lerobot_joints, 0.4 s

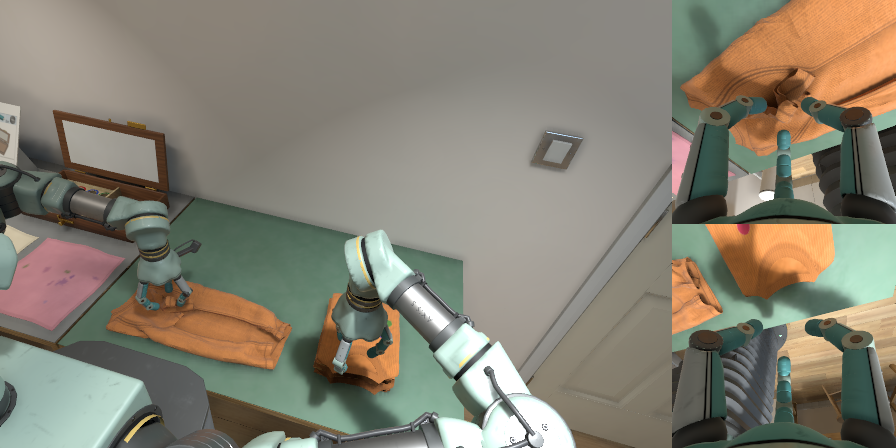R joints 125 72 -106 127 -113 120 -31, 347 -350 185, 0 0 -100, -71 -70 0, 55, tips 0 -36 147, 31 18 147, -31 18 147. L joints 97 31 -101 115 -117 97 -35, 431 108 57, 0 0 -100, 1 -100 0, 46, tips 0 31 147, 27 -16 147, -26 -15 147. Torso joints 263. Base. Camera -70 -363 819, 76 13 -63, 25 -96 10
{"right_j1.pos": 124.7, "right_j2.pos": 72.4, "right_j3.pos": -106.5, "right_j4.pos": 127.1, "right_j5.pos": -112.7, "right_j6.pos": 119.6, "right_j7.pos": -30.8, "right_grip.pos": 39, "right_thumb_x.pos": 0.0, "right_thumb_y.pos": -35.7, "right_thumb_z.pos": 146.7, "right_index_x.pos": 30.7, "right_index_y.pos": 18.0, "right_index_z.pos": 146.9, "right_middle_x.pos": -30.7, "right_middle_y.pos": 17.8, "right_middle_z.pos": 147.2, "left_j1.pos": 96.6, "left_j2.pos": 30.8, "left_j3.pos": -101.1, "left_j4.pos": 115.1, "left_j5.pos": -117.4, "left_j6.pos": 96.6, "left_j7.pos": -35.4, "left_grip.pos": 32, "left_thumb_x.pos": 0.0, "left_thumb_y.pos": 30.8, "left_thumb_z.pos": 147.0, "left_index_x.pos": 26.9, "left_index_y.pos": -15.6, "left_index_z.pos": 146.9, "left_middle_x.pos": -26.3, "left_middle_y.pos": -15.5, "left_middle_z.pos": 147.0, "t1.pos": 262.6, "forward.pos": 0.0, "left.pos": 0.0, "turn_left.pos": 0.0}

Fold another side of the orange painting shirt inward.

{"right_j1.pos": 125.3, "right_j2.pos": 73.2, "right_j3.pos": -106.8, "right_j4.pos": 127.1, "right_j5.pos": -113.3, "right_j6.pos": 120.6, "right_j7.pos": -32.1, "right_grip.pos": 39, "right_thumb_x.pos": 0.0, "right_thumb_y.pos": -35.6, "right_thumb_z.pos": 146.7, "right_index_x.pos": 30.7, "right_index_y.pos": 18.2, "right_index_z.pos": 146.9, "right_middle_x.pos": -30.1, "right_middle_y.pos": 18.0, "right_middle_z.pos": 147.1, "left_j1.pos": 96.1, "left_j2.pos": 30.8, "left_j3.pos": -101.6, "left_j4.pos": 115.0, "left_j5.pos": -117.9, "left_j6.pos": 96.0, "left_j7.pos": -35.9, "left_grip.pos": 32, "left_thumb_x.pos": 0.0, "left_thumb_y.pos": 30.8, "left_thumb_z.pos": 147.2, "left_index_x.pos": 26.7, "left_index_y.pos": -15.6, "left_index_z.pos": 147.0, "left_middle_x.pos": -26.0, "left_middle_y.pos": -15.5, "left_middle_z.pos": 147.0, "t1.pos": 262.6, "forward.pos": 0.1, "left.pos": -0.1, "turn_left.pos": 0.0}
